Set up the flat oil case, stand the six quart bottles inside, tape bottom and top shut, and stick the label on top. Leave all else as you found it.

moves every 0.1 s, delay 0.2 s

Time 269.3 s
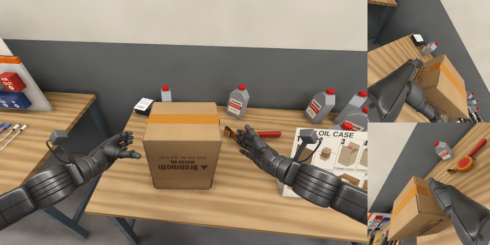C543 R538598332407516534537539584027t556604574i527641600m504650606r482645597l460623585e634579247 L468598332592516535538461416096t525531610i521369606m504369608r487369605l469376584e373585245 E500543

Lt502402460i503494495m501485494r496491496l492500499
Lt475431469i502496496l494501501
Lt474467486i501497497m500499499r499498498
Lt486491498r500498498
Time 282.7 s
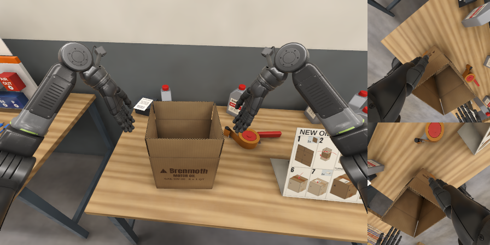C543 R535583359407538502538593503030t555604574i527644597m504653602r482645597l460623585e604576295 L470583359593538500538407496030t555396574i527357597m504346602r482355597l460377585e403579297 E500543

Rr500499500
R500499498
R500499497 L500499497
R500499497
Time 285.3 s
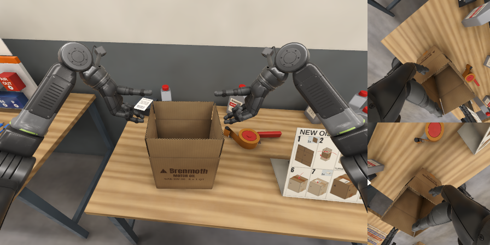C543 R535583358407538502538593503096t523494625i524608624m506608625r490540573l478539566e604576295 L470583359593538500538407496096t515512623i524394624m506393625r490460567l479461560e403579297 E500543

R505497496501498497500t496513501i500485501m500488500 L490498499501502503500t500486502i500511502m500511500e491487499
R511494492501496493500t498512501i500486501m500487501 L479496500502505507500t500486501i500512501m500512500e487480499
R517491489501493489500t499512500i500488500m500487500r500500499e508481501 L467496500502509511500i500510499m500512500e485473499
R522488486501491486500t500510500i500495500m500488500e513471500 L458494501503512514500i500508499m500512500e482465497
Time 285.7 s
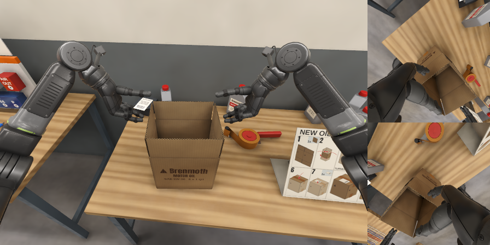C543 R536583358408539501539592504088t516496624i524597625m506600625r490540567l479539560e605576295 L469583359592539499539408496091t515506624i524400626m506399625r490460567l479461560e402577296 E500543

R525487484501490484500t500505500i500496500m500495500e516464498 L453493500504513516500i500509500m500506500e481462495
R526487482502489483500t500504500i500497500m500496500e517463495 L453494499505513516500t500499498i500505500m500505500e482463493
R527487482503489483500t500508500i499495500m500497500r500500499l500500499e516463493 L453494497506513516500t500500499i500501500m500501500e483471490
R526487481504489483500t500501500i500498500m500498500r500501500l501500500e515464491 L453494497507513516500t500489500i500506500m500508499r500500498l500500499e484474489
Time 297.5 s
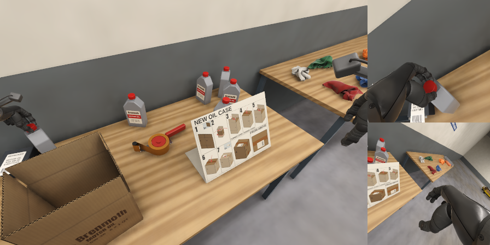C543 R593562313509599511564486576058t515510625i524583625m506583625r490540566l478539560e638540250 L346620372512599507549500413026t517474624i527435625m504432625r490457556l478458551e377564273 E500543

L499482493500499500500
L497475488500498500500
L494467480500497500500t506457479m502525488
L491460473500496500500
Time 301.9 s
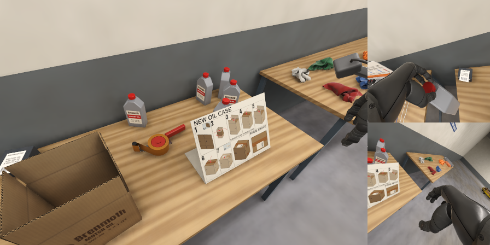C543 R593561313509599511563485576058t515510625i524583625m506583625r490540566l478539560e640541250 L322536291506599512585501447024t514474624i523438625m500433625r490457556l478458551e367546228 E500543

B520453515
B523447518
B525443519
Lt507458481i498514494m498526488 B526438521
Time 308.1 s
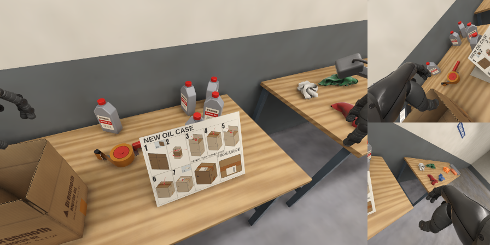C543 R594562313509599511564486575058t515510625i524583625m506583625r490540566l478539560e638541249 L412561313502599514491514401063t515492624i524415625m506415625r490460566l479461560e365547224 E500543

R501500501
B498502500
B494507499
B490514497
L497500498500500500500 B486520496
R495497498 B482526495
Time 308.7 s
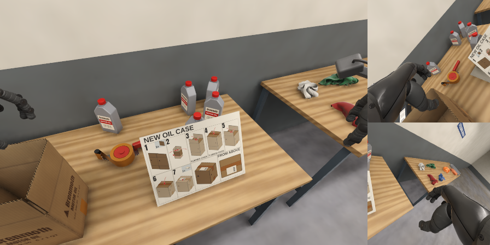C543 R594562313509599511564486575058t515510625i524583625m506583625r490540566l478539560e637541248 L411561313502599514491514401063t515492624i524415625m506415625r490460566l479461560e364547223 E500543

B477531494
B474537493
B471542492
B468546492
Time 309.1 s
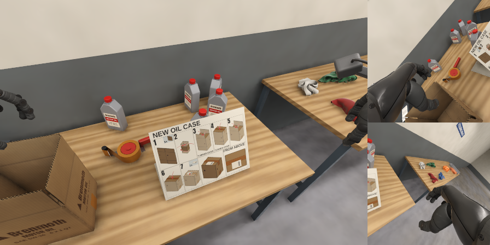C543 R593562313509599511564486575058t515510625i524583625m506583625r490540566l478539560e637541249 L411561313502599514491514401063t515492624i524415625m506415625r490460566l479461560e365547223 E500543

B465549491
B462553490
B461556489
B459558489
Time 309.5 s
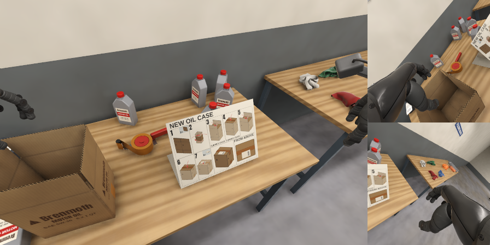C543 R594562313509599511564486575058t515510625i524583625m506583625r490540566l478539560e637541249 L411561313501599514491514401063t515492624i524415625m506415625r490460566l479461560e364547224 E500543

B457560489
B457561488
B457561488
B457561488
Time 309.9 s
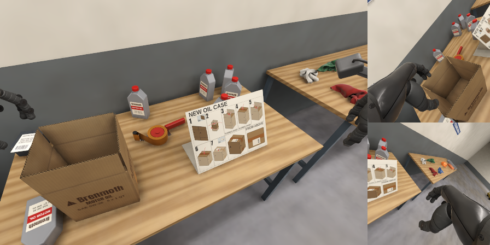C543 R594562313509599511564486575058t515510625i524583625m506583625r490540566l478539560e638541249 L412561313502599514491514401063t515492624i524415625m506415625r490460566l479461560e365547224 E500543

B458560489
B459559489
B461556490
B462554490
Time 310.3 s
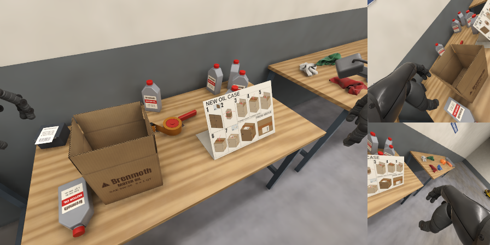C543 R594562313509599511564486575058t515510625i524583625m506583625r490540566l478539560e638541249 L412561313502599514491514401063t515492624i524415625m506415625r490460566l479461560e365547224 E500543

L502499502 B464551490
B466547491
B469543492
B473538493
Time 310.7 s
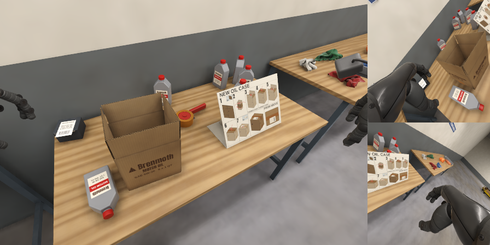C543 R594562313509599511564485575058t515510625i524583625m506583625r490540566l478539560e639541250 L412561313502599514491514401063t515492624i524415625m506415625r490460566l479461560e366547225 E500543

B477533494
B481527495
B485521496
B489515497
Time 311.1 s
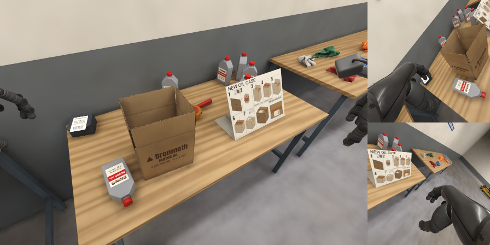C543 R594562313509599512564485575058t515510625i524583625m506583625r490540566l478539560e639541250 L412561314502599514491514401063t515492624i524415625m506415625r490460566l479461560e366547225 E500543

B493509498
hold
hold
hold
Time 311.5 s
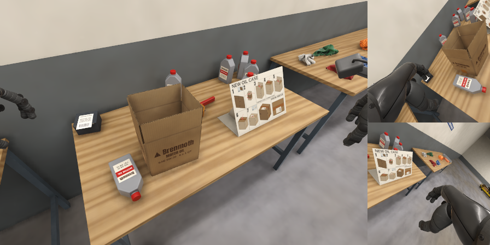C543 R594562313509599511564485575058t515510625i524583625m506583625r490540566l478539560e639541250 L412561314502599514491514401063t515492624i524415625m506415625r490460566l479461560e366547225 E500543

hold
hold
R499499500 L499498500
L499491500
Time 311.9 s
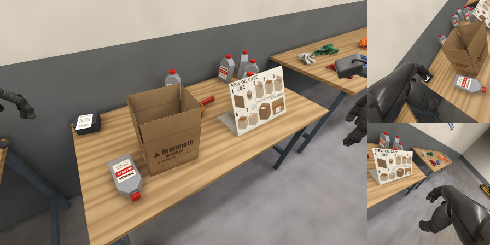C543 R594562313509599511564486575058t515510625i524583625m506583625r490540566l478539560e638541249 L412561313502599514491514401063t515492624i524415625m506415625r490460566l479461560e365547224 E500543

L500480501
L501464502
L501450502
L501445504
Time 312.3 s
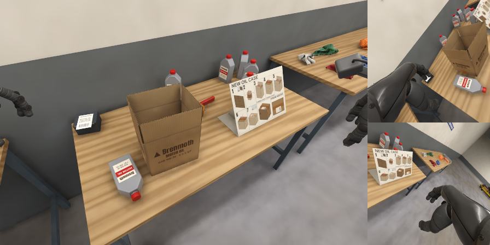C543 R594562313509599511564486575058t515510625i524583625m506583625r490540566l478539560e638541249 L412558313502599514491514401063t515492624i524415625m506415625r490460566l479461560e365547226 E500543

L500449507499499502500
L498472517498498505500
L496499527498496507500
L495525536497495510500
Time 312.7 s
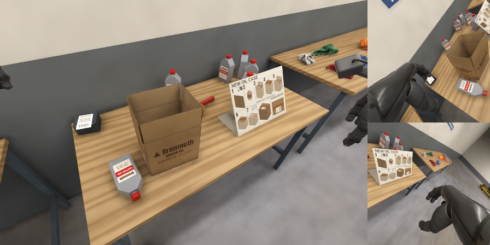C543 R594562313509599511564486575058t515510625i524583625m506583625r490540566l478539560e638541249 L411539314501599514492514401063t515492624i524415625m506415625r490460566l479461560e365546243 E500543

L494539539497495512500
L495548539498496514500e504508515
L496552538499496515500e504508514
L498555534499498516500
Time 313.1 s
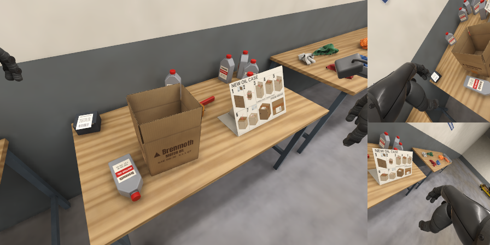C543 R594562313509599511564486575058t515510625i524583625m506583625r490540566l478539560e638541249 L409544326489599510496510401063t515492624i524415625m506415625r490460566l479461560e367547255 E500543

L499557530499500517500
L501559526499502517500
L503560522500504517500
L506561518500505517500
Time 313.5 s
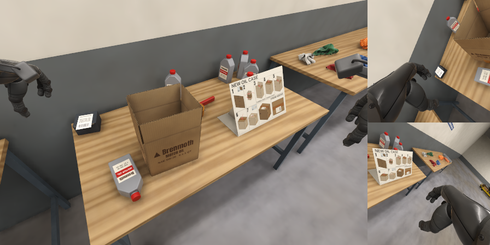C543 R594562313509599511564486575058t515510625i524583625m506583625r490540566l478539560e638541249 L407565339469595507497507400063t515492624i524415625m506415625r490460566l479461560e369551261 E500543

L509563513500507517500
L513563508500509517500
L516562504501511516500e507520510
L521561499501513515500
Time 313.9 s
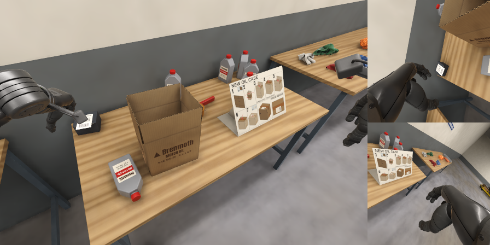C543 R594562313509599511564486575058t515510625i524583625m506583625r490540566l478539560e638541249 L408588346449586509490505401063t515492624i524415625m506415625r490460566l479461560e372558266 E500543

L523558494501515514500
L527556489501516512500
L529553485501516511500
L532550480502517509500
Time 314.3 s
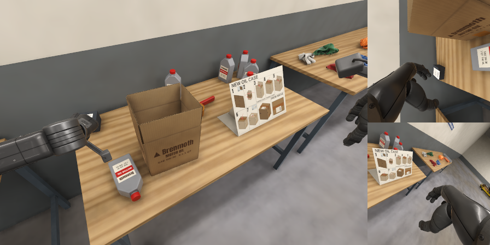C543 R594562313509599511564486575058t515510625i524583625m506583625r490540566l478539560e638541249 L415610347435574519473501404063t515492624i524415625m506415625r490460566l479461560e375566270 E500543

L534546476502517508500e510524502
L536542472502518507500e510523501
L538539470502518506500e511524501
L539536466502518504500e511525499
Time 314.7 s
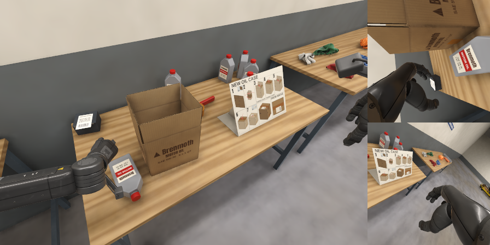C543 R594562313509599511564486575058t515510625i524583625m506583625r490540566l478539560e638541249 L427630340432564535453499412063t515492624i524415625m506415625r490460566l479461560e378576271 E500543

L540532464502518502500
L540528461502517501500
L540525460502517501500
L538523460502516500500
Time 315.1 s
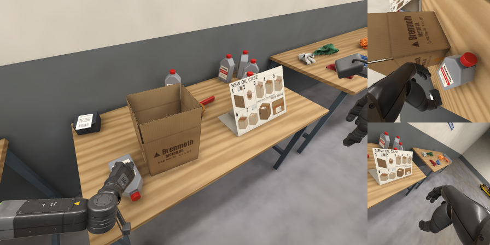C543 R594562313509599511564486575058t515510625i524583625m506583625r490540566l478539560e638541249 L442643328439559552434497425063t515492624i524415625m506415625r490460566l479461560e382586271 E500543

L534522464502515499500e513520496
L524522475501510499500
L514523486500506499500
L506520495
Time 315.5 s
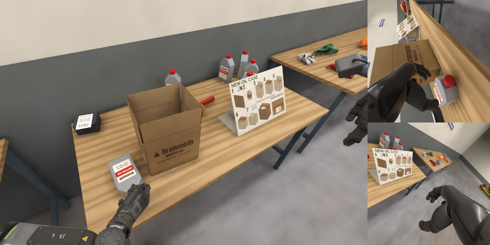C543 R594562313509599511564486575058t515510625i524583625m506583625r490540566l478539560e638541249 L457652314451557566419499441063t515492624i524415625m506415625r490460566l479461560e387595269 E500543

L501515498
L500507500
hold
hold
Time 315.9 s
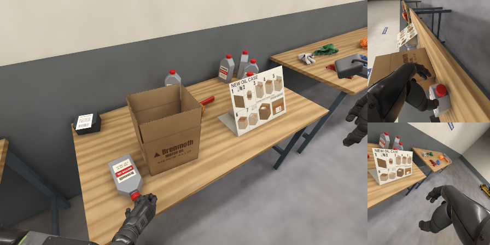C543 R594562313509599511564486575058t515510625i524583625m506583625r490540566l478539560e638541249 L461660310455557569416500445063t515492624i524415625m506415625r490460566l479461560e390599268 E500543

hold
hold
hold
L498500500
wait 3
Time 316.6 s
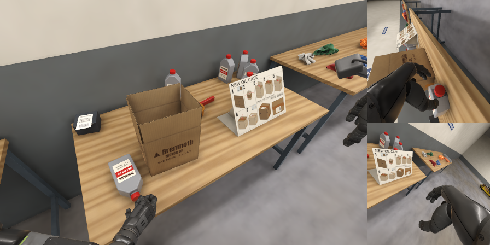C543 R594562313509599511564486575058t515510625i524583625m506583625r490540566l478539560e638541249 L461661310455557568416500445063t515492624i524415625m506415625r490460566l479461560e390599268 E500543

L496503506t500496500i500503500m500503500
L493508512500501500500t500491500i500508500m500508500
L489512518t500487500i500512500m500512500
L488515521t500488500i500512500m500512500
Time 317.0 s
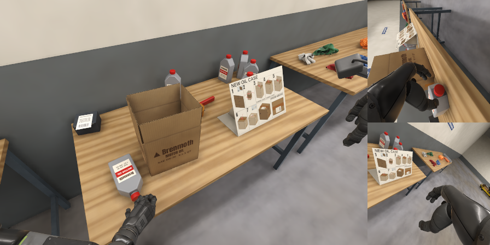C543 R594562313509599511564486575058t515510625i524583625m506583625r490540566l478539560e638541249 L460662311455557568416500445059t515490624i524416625m506416625r490460566l479461560e390599268 E500543

L488515521t500490500i500512500m500512500
L489513518t500491500i500512500m500512500e500496505
L492509512t500491500i500506500m500505500
L494505507501501500500t501502500i500506500m501500500
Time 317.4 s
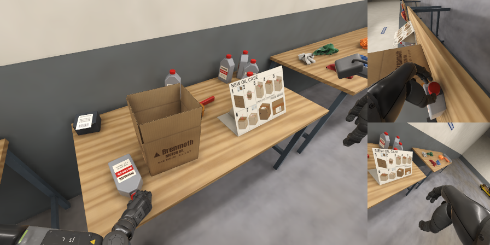C543 R594562313509599511564486575058t515510625i524583625m506583625r490540566l478539560e638541249 L456667319455557569416500446029t515476624i524432626m506432626r490460566l479461560e389598269 E500543

L496504504t503484495i499507497m500509496r500500499l500500499
L497503502500500500500t505467487i498515494m500518492r500500497l500500497
Lt507454478i497520491m499524488l501500497
Lt507456479r500500497
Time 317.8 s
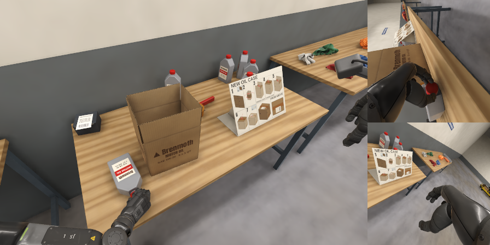C543 R594562313509599511564486575058t515510625i524583625m506583625r490540566l478539560e637541249 L455669321457557570415501447025t513476624i524438625m506434625r490460565l479461559e389597270 E500543

Lt507456479m498525488r500500497l501499497
hold
Lr500500497l500500498
Lr500499497l500500498
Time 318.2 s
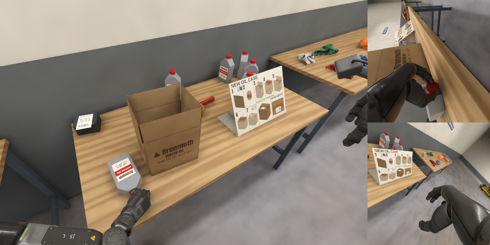C543 R594562313509599511564486575058t515510625i524583625m506583625r490540566l478539560e638541249 L455669321457557570415501447024t514475624i525438625m508433626r490460561l479460556e389597270 E500543

hold
Lt507457480i495519493r500499497l500499498
hold
hold
Lt508459481i497519492m498525488r500499499l500499499
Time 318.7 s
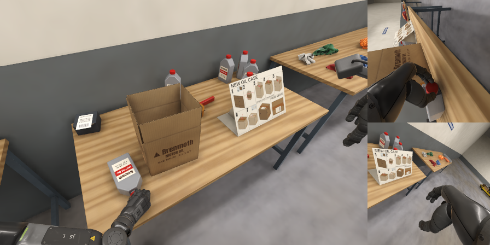C543 R594562313509599511564486575058t515510625i524583625m506583625r490540566l478539560e638541249 L455669321457557570415501447024t514474624i525438625m507433626r490459558l479460553e389597270 E500543

hold
Lt508461483i497518493m499524489r500499499l500499499
Li496517493r500499499
hold
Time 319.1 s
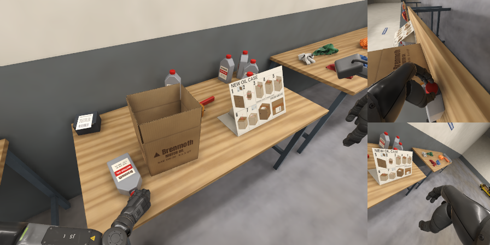C543 R594562313509599511564486575058t515510625i524583625m506583625r490540566l478539560e638541249 L455669321457557570415501447023t513474624i525438625m505433626r490458556l478459551e389597270 E500543

Lt508462483
hold
hold
L499500501500500500500
hold
hold
hold
L499500501500500500500t508463484
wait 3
Lt506473491i496512496m498517493
Lt502492498i499503499m499505498
Lt500501500i500499500m500499500
Lt500501500i501499500
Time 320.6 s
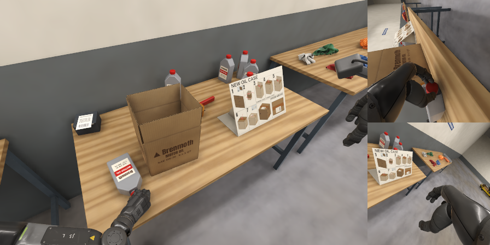C543 R594562313509599511564486575058t515510625i524583625m506583625r490540566l478539560e638541249 L455669321457557570415501448024t515474624i525438625m507433626r490457556l478458551e389597270 E500543

Lt500502500i500498500m501498500
Lt500502500i500497500m501498500
Lt501505500i500490500m500494500r500501502l500501501
Lt501509500i499483500m499489499r500501504l500501504
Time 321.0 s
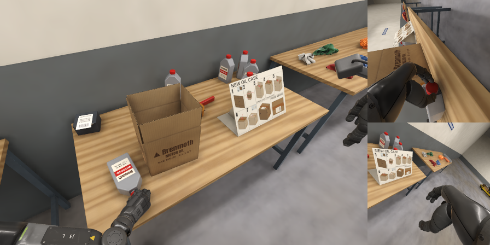C543 R594562313509599511564486575058t515510625i524583625m506583625r490540566l478539560e638541249 L455669321457557570415501447028t514477624i526437625m507430626r490457556l478458551e389597270 E500543

Lt500509500i499481499m499489499r500502507l500501503
L500499500t500506500i498491500m499495499l501501505
Li499499500r500500502
Lm500501500r500500502l500500503
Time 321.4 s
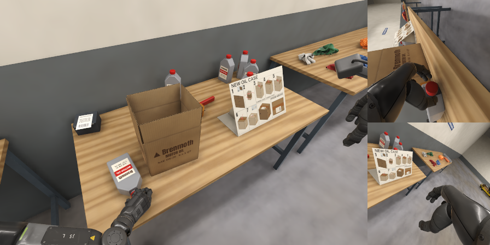C543 R594562313509599511564486575058t515510625i524583625m506583625r490540566l478539560e638541249 L455669321457557570415501447052t515486624i525418625m507419625r490459561l478460554e389597270 E500543

Lr500500502l500500502
hold
Lr500500502
Ll501500501
hold
Lt500499500l500501501
L498501502499499500500t500493500i500506500m500506500
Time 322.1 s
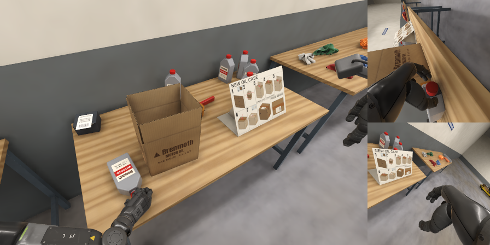C543 R594562313509599511564486575058t515510625i524583625m506583625r490540566l478539560e638541249 L455669321457557570415501447053t515487624i524420625m507420625r490459566l479460559e389597270 E500543

L495504505499497500500t500488500i500512500m500512500
L494505508499496500500t500488500i500512500m500512500
L493504509499496500500t500490500i500511500m500512500
L495502507499497500500t500497500i500499500m500501500
L496501505t501484495i499505498m499508496r500500499l501500499
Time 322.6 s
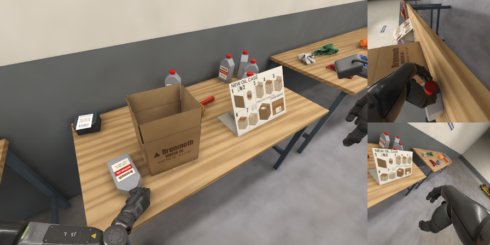C543 R594562313509599511564486575058t515510625i524583625m506583625r490540566l478539560e638541249 L454670323455557568417500445033t515477624i524430625m507429625r490459566l478461560e389597270 E500543

Lt504466488i498513496m499515493r500500497l501500497
Lt505457480i497520493m499522490
Lt505459481r500500497l501500497
Lt505461483m499522491r500500497l501499497
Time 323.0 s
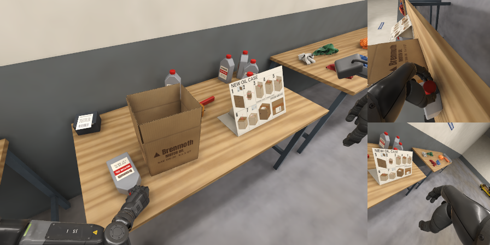C543 R594562313509599511564486575058t515510625i524583625m506583625r490540566l478539560e638541249 L452671324453558567418500443029t515475624i524433625m506430625r490459564l479461558e390597270 E500543

Lt504468488i498516495m499519493
Lt504464485i498518494m499521492r499500497l500500498
Lt505460482i498520493m499523491l500500498
Lt505458480i498521493m500524490r500499497l500500498
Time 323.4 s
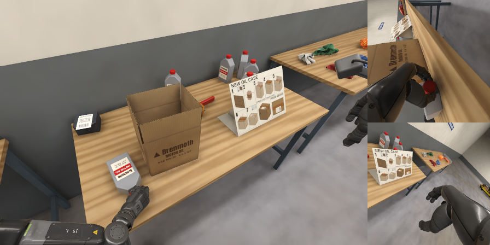C543 R594562313509599511564486575058t515510625i524583625m506583625r490540566l478539560e638541249 L452671324453558567418499443028t515475624i523433625m506430625r491460560l480460554e390597270 E500543

Lm500524490l500499498
Lr500499498
Lt504462483i496518493m498522491r499499499l500499499
Lt504458480i496520492m498524490r499499499l500499499
Lt504461483i496519493m499522491r500499499
L499500501t503468487i498515495m500519493r500499499l500499499
Lt504464485i498517494m500521492r500499499
Lt504465486m499520493
Lt503467487i497515495m499518493
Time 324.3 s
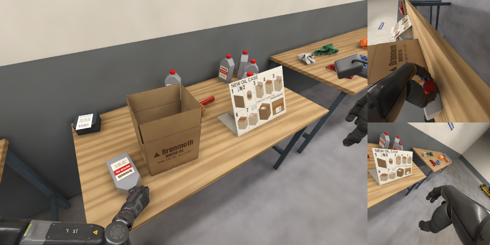C543 R594562313509599511564486575058t515510625i524583625m506583625r490540566l478539560e638541249 L452670325453558567418500443028t515475624i524434625m507431625r490457556l478458550e390597270 E500543

L499499501t504461483i497518494m499521491
L499494501498500499500t504463484i497517494
L499487501495500497500t503467487i498515495m499519493
L500475501491500493500
L500467501488500491500t503463485i497518494m499520492
L500462501486500490500t504459482i497520493m499523491e480466503
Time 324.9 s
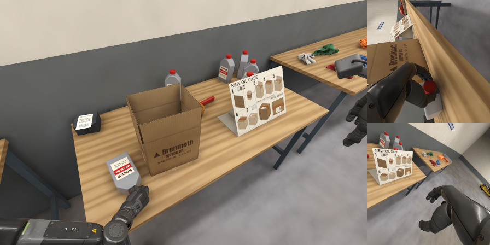C543 R594562313509599511564486575058t515510625i524583625m506583625r490540566l478539560e638541249 L452669325454560565418499443028t515475624i524434625m506431625r490457555l478458550e389596270 E500543

L499462503486500490500t505458480i497521492m499524489e481464503
L497463504486500489500e483463501
L496465506485500489500
L494466508485499489500
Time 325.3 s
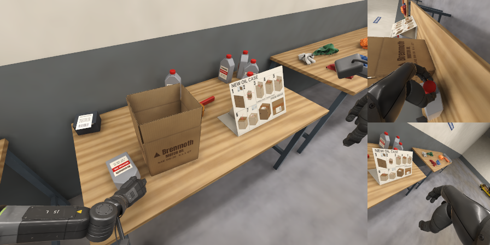C543 R594562313509599511564486575058t515510625i524583625m506583625r490540566l478539560e638541249 L452657325462575554418499443028t515475624i524434625m505431625r490457555l478458550e382584271 E500543

L493468510485499489500
L491470512485499489500
L490472514485500489500
L488474517485500490500
